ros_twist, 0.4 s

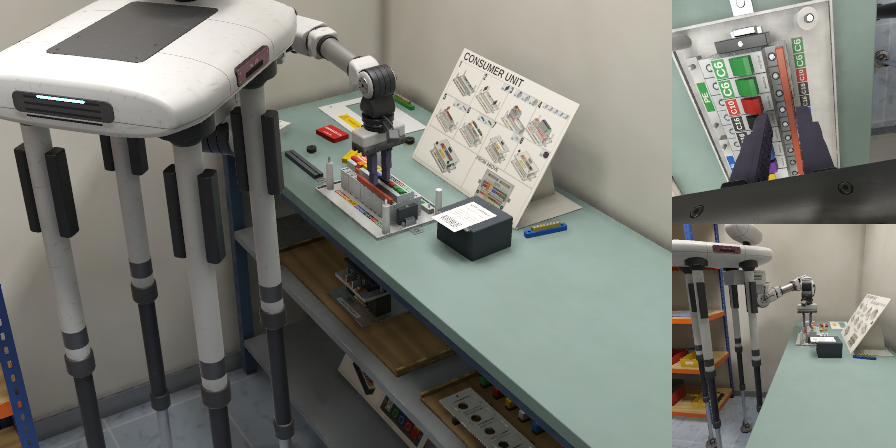R 387 -313 102, 1 -2 -100, -80 60 -2, 23. Base. Camera -1425 -893 1077, 81 31 -50, 34 -94 -3

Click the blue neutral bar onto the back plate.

twist: {linear: {x: -0.053, y: -0.247, z: 0.033}, angular: {x: -0.30, y: -0.13, z: 0.81}}
gripper: {position: 0.023}
cmd_vel: {linear: {x: 0.000, y: 0.000}, angular: {z: 0.000}}
